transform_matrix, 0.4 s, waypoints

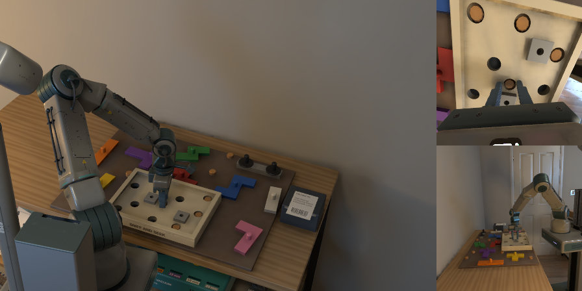R 432 -69 56, 0 0 -100, -99 -12 0, 32. Base. Camera -980 -472 1363, 79 14 -59, 21 -98 6
matrix: 0.116 -0.993 -0.003 0.432 -0.993 -0.116 0.000 -0.069 -0.001 0.003 -1.000 0.056; gripper: 0.032
base: 0.000 0.000 0.000

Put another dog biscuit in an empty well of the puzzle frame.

matrix: 0.133 -0.991 -0.003 0.444 -0.991 -0.133 -0.001 -0.065 0.000 0.003 -1.000 0.079
